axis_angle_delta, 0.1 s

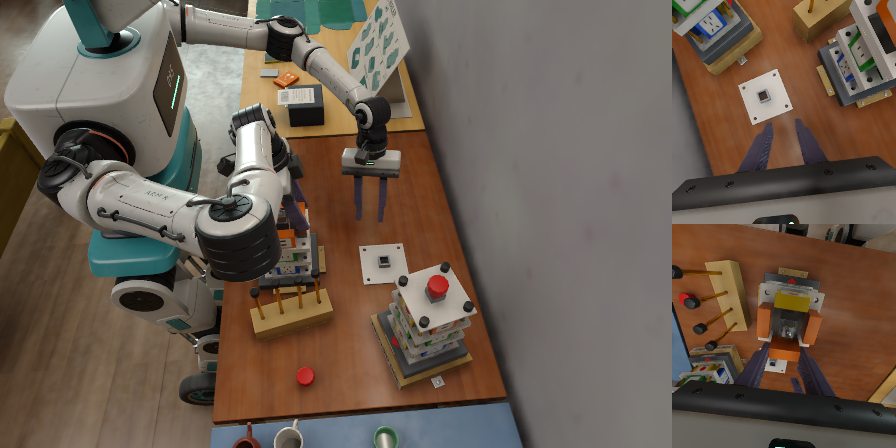R 363 -119 191, 25 0 -97, 1 100 0, 51. L 525 -54 88, -2 -31 -95, -97 24 -6, 41. Base. Camera 391 -721 931, 5 61 -79, 100 -9 -1

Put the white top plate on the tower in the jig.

right position: 0.0 0.0 0.0; rotation: 0.17 0.99 -0.01 0.3; gripper: 4.6
left position: 1.4 -4.4 -1.2; rotation: -0.49 0.24 0.84 8.7
base: 0.0 0.0 0.0
